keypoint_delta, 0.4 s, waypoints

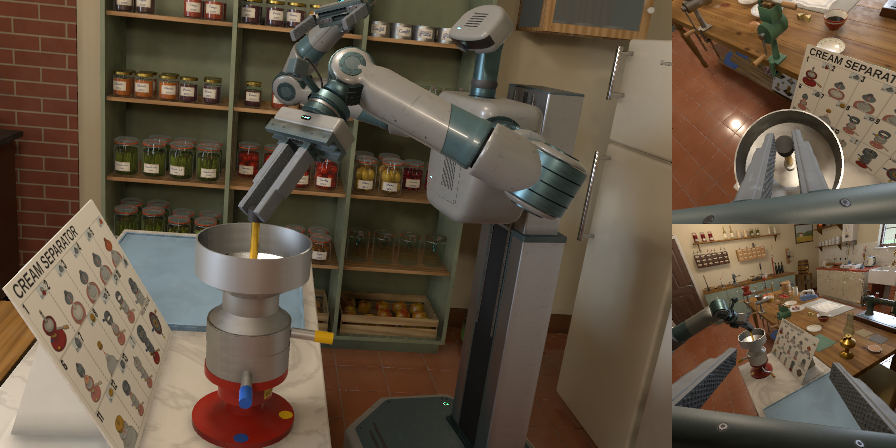R -37 4 1613, -35 33 -88, -86 27 44, 128. L -90 255 917, -46 72 -51, -74 0 67, 23. Base. Camera 601, 3 28 96, 100 -9 0

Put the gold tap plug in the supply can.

R500500500500500500500500500 L500507499516499485483500516 B500500500
